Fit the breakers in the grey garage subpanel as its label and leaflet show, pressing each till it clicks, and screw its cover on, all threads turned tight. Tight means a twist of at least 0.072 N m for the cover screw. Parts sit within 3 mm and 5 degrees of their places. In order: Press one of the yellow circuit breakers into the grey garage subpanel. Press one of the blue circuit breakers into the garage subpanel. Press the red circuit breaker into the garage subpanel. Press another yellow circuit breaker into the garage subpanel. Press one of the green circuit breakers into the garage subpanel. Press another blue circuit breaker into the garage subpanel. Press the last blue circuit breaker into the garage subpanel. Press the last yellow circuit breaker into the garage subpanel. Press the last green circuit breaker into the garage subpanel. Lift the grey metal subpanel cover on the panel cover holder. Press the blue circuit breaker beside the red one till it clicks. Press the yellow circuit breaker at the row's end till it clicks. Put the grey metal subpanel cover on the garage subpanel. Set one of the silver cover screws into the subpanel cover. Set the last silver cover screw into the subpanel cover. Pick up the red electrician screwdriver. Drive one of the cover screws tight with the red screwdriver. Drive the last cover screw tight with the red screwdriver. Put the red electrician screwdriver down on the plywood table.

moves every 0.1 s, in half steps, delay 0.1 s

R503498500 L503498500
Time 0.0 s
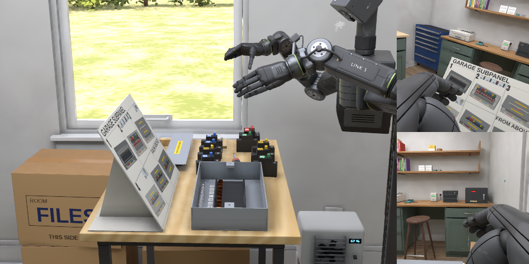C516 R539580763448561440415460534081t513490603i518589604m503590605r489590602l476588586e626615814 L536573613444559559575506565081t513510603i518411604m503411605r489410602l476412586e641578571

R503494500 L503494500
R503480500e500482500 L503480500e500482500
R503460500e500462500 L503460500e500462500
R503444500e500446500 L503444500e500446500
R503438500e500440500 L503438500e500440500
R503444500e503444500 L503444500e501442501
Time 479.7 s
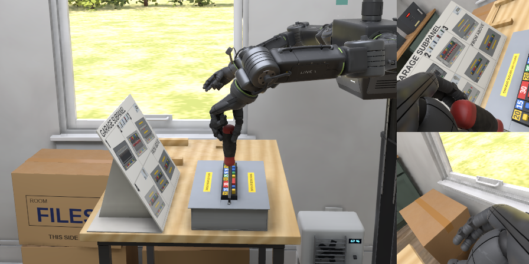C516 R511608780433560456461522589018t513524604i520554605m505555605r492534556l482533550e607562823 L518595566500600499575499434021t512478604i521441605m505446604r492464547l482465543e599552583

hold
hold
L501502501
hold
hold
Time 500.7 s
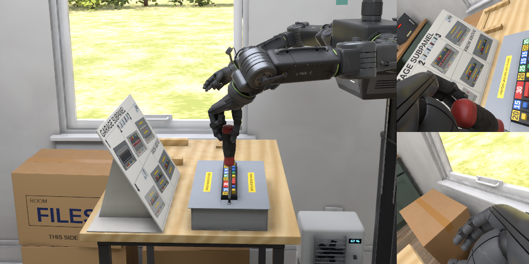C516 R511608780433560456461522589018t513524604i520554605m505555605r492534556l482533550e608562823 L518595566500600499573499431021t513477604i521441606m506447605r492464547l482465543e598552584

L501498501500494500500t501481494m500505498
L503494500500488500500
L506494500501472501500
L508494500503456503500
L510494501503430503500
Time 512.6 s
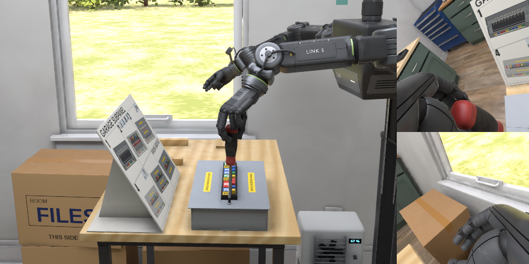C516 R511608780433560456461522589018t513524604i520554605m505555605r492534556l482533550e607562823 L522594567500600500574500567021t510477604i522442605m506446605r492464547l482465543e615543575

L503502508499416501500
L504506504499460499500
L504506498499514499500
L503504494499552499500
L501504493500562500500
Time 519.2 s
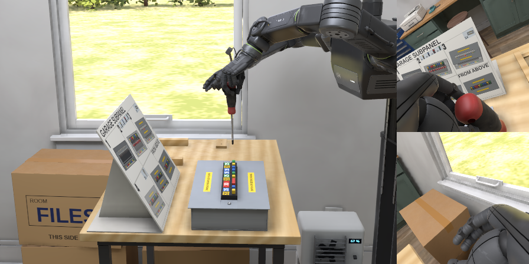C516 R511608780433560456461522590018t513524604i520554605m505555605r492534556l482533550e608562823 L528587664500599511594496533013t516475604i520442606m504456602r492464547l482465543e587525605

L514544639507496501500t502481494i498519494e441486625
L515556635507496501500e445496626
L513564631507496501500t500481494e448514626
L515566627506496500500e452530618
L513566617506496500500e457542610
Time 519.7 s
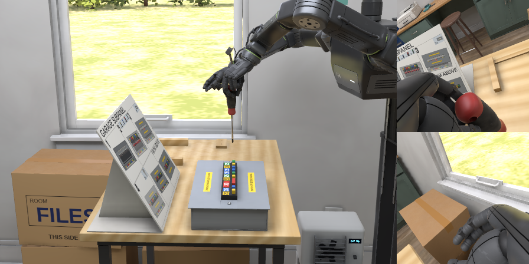C516 R511608780433560456461522589018t513524604i520554605m505555605r492534556l482533550e608562823 L530596689500599514593495536013t515475605i520442606m504456602r492464547l482465543e578524624

L512564591508496500500e467544584
L510562560511498502500e474548552
L508558521517498502500e480554504
L505552488521500500500
L504542463527500500500
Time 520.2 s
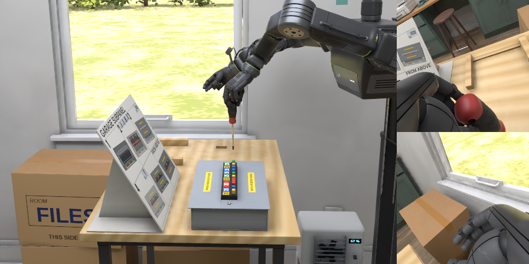C516 R511608781433560456461522589018t513524604i520554605m505555605r492534556l482533550e607562823 L532609706500598521592492537013t513475605i520442606m504456602r492464547l482465543e571534637

L502532450531500501500
L503526446536500503500
L504528445537500501500
L504532442537500501500
L504534442535500500500t503482494
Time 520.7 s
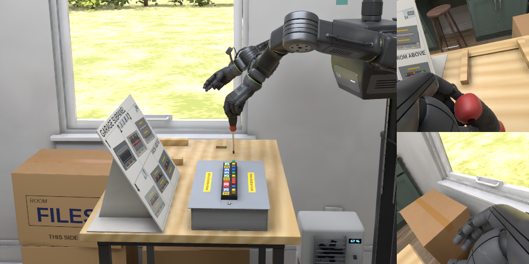C516 R511608780433560456461522589018t513524604i520554605m505555605r492534556l482533550e608562823 L532616698499591541592485535013t513475604i520442606m504456602r492464547l482465543e573542619

L504532445533500500500e530546416
L505528453527500500500
L505518467518500501500
hold
hold
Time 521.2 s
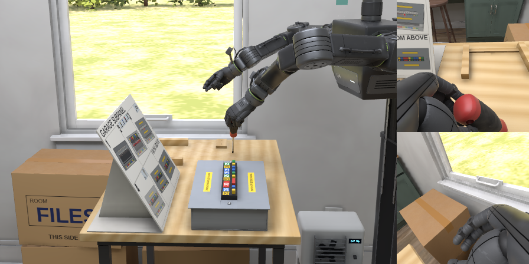C516 R511608780433560456461522589018t513524604i520554605m505555605r492534556l482533550e608562823 L532621690499582558592479532013t513475604i520442606m504456602r492464547l482465543e578550607

hold
hold
hold
hold
L501498499t502482494
L500498497
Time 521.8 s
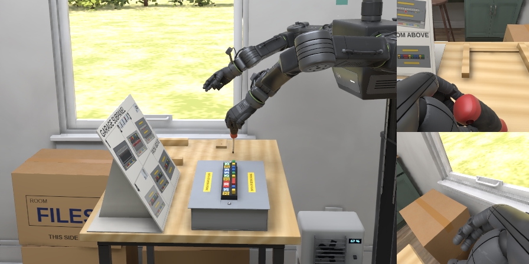C516 R511608780433560456461522589018t513524604i520554605m505555605r492534556l482533550e608562823 L532621689499581558592478531013t513475604i520442606m504456602r492464547l482465543e578550606

hold
hold
L503498497
hold
Lt505483494
hold
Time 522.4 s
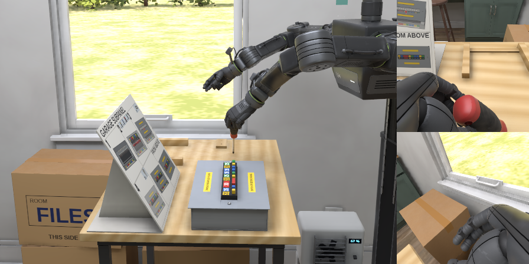C516 R511608780433560456461522589018t513524604i520554605m505555605r492534556l482533550e608562823 L532621689499581558592478531012t511474604i520442606m504456602r492464547l482465543e578550606

Lm500495501
Lt505482494m501496500
Lm501496500
Lm501496499
Lm500495500
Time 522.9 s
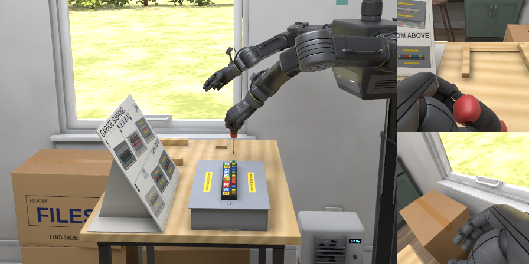C516 R511608780433560456461522589018t513524604i520554605m505555605r492534556l482533550e608562823 L532621689499581558592478531014t511474604i520442606m505453602r492464547l482465543e578550606

Lm499495500
Lm500494501
hold
hold
hold
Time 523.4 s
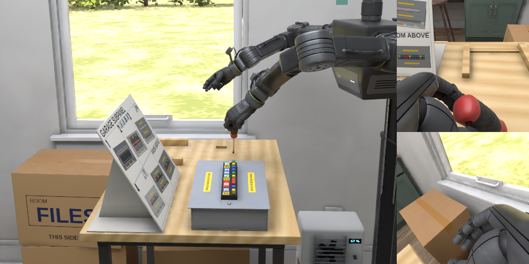C516 R511608780433560456461522589018t513524604i520554605m505555605r492534556l482533550e608562823 L532621689499581558592478531018t511474604i520442606m505444602r492464547l482465543e578550606

L503514484502502504500
L503530470502504507500
L503548455501508511500
L503558446499508516500
L504568445499508518500e529562459
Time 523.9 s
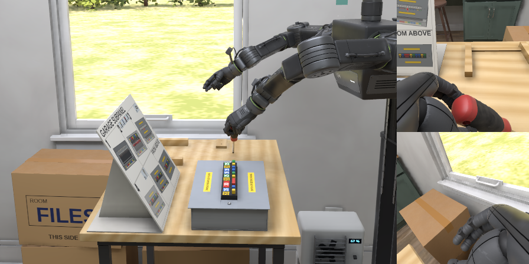C516 R511608780433560456461522589018t513524604i520554605m505555605r492534556l482533550e608562823 L532626685498581559594482529018t511474604i520442606m505444602r492464547l482465543e580553603

L505574450500506521500e529572465
L506574457500504521500e528574472
L507572466501500520500
L506568473499498518500
L505566480501494517500
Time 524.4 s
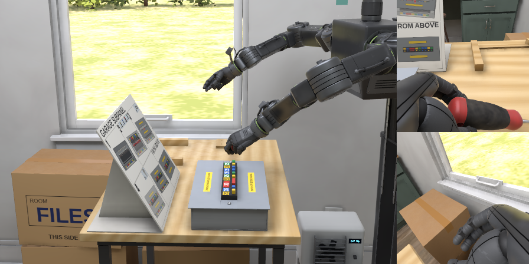C516 R511608780433560456461522589018t513524604i520554605m505555605r492534556l482533550e608562823 L532641676488580559596495526018t511474604i520442606m505444602r492464547l482465543e586570595

L505560483499494516500
L505554486501494514500
L504536490
hold
hold
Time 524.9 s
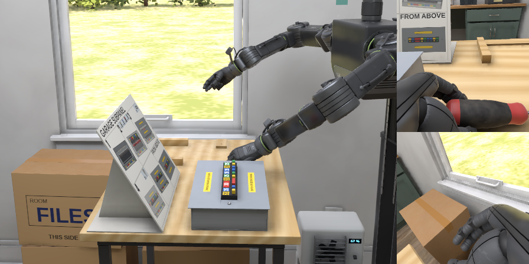C516 R511608780433560456461522589018t513524604i520554605m505555605r492534556l482533550e608562823 L532651673480578559596503529018t511474604i520442606m505444602r492464547l482465543e590581595

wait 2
Lt504486496i498514496m500500501
Lt501495499i499505499m500500501
Lt500501500i500499500m500499500
Lt500501500
Lt500502500i500498500m500498500
Lt501502500i500498500m500497500
Lt501507500i500494500m500493501r500501501l500500501
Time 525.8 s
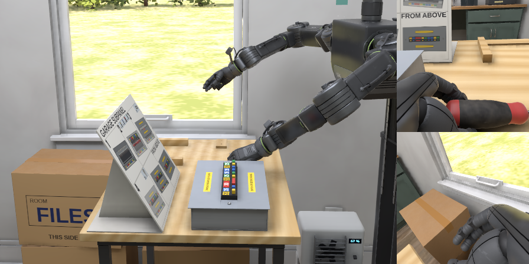C516 R511608780433560456461522589018t513524604i520554605m505555605r492534556l482533550e608562823 L532651673480578559596503529023t511477604i520440606m505443603r492464547l482465543e590581595

Lt501513500i500491499m500487501l501502502
Lt501514500i500490499m500484502r500502505l500501504
Lm500489501r500501503l500501503
Lm500495501
Lm500501500r500501504l500501504
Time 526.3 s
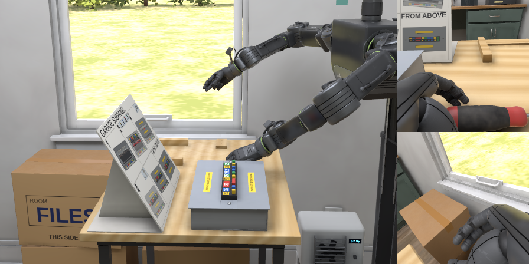C516 R511608780433560456461522589018t513524604i520554605m505555605r492534556l482533550e608562823 L532651673480578559596503529050t512491605i520429605m505426605r492466551l482467546e590581595

Lm500503500
Lr500500504
Lr500500502
hold
L503496500
L500478500e493480499
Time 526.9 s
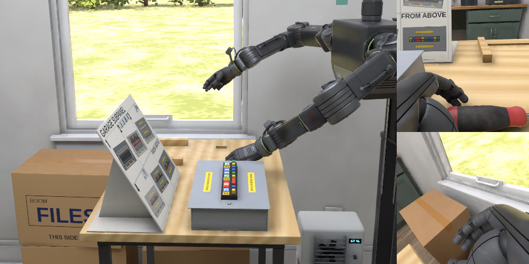C516 R511608780433560456461522589018t513524604i520554605m505555605r492534556l482533550e608562823 L532651673480578559596503529052t512493604i520428605m505428605r492466555l482468550e590581595

L500458500e491464495
L503438503
L509424508
L519410517
L530398527e491442495
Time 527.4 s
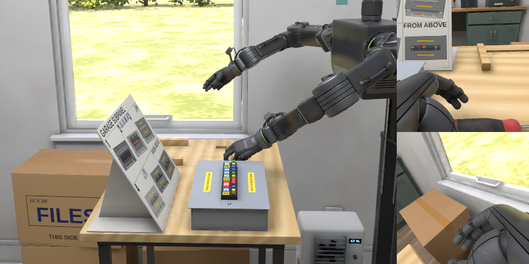C516 R511608780433560456461522589018t513524604i520554605m505555605r492534556l482533550e608562823 L532643674479578559596503529052t512493604i520428605m505428605r492467555l482468550e589575594

L538390532e491436495
L541392535e489436501
L538406529e490444505
L531426525
L521452516
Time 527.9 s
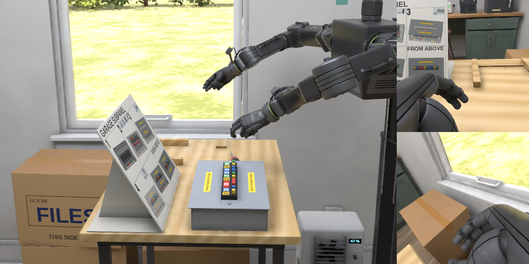C516 R511608780433560456461522589018t513524604i520554605m505555605r492534556l482533550e608562823 L539622680479578558596503529052t512493604i520428605m505428605r492467555l482468550e588562593

hold
hold
hold
hold
hold
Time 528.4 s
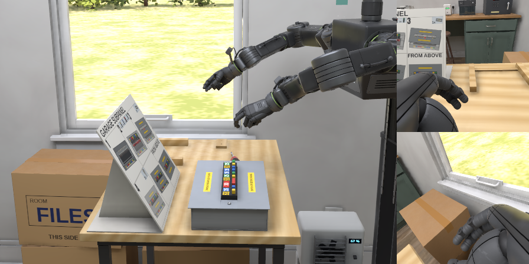C516 R511608780433560456461522589018t513524604i520554605m505555605r492534556l482533550e608562823 L541618682480578558596503529052t512493604i520428605m505428605r492467555l482468550e587560593

hold
hold
hold
hold
hold
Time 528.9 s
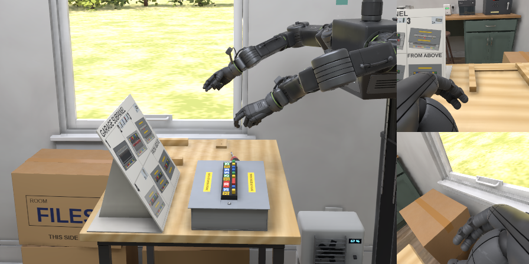C516 R511608780433560456461522589018t513524604i520554605m505555605r492534556l482533550e608562823 L541618682480578559596503529052t512493604i520428605m505428605r492467555l482468550e587560593

hold
hold
hold
hold
hold
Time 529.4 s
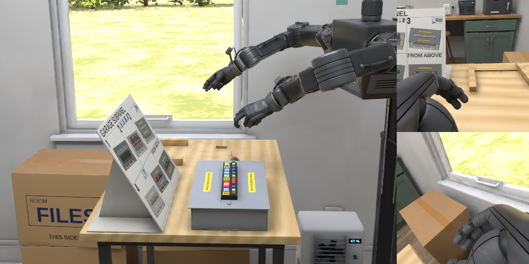C516 R511608780433560456461522589018t513524604i520554605m505555605r492534556l482533550e608562823 L541618682480578559596503529052t512493604i520428605m505428605r492467555l482468550e587560593

done
